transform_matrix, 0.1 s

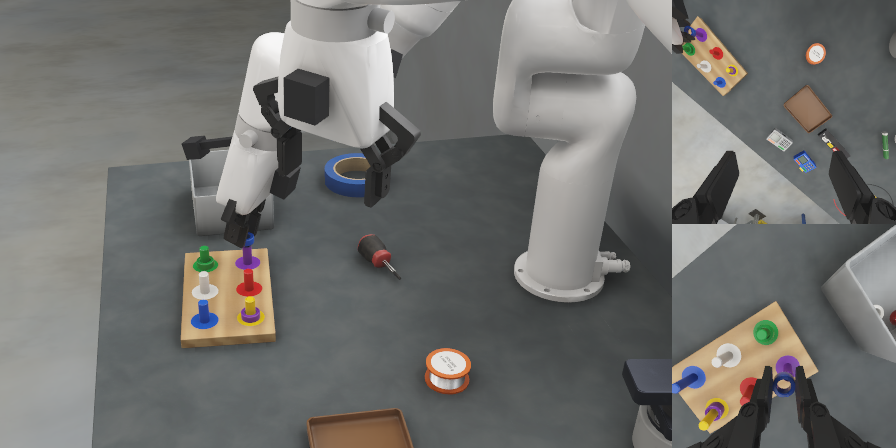R 509 -338 83, 24 -11 -97, -42 -91 0, 24. L 386 -42 321, 1 -6 -100, -84 53 -4, 89. Camera 389 684 711, -1 -85 -52, -100 1 1
right matrix: 0.875 -0.423 0.236 0.509 -0.410 -0.906 -0.106 -0.338 0.258 -0.004 -0.966 0.083; gripper: 0.024
left matrix: -0.535 -0.845 0.012 0.386 -0.843 0.534 -0.061 -0.042 0.045 -0.043 -0.998 0.321; gripper: 0.089

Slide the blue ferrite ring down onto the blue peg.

right matrix: 0.907 -0.342 0.244 0.523 -0.332 -0.940 -0.085 -0.296 0.258 -0.004 -0.966 0.094; gripper: 0.014
left matrix: -0.535 -0.844 0.013 0.386 -0.843 0.534 -0.062 -0.042 0.045 -0.044 -0.998 0.321
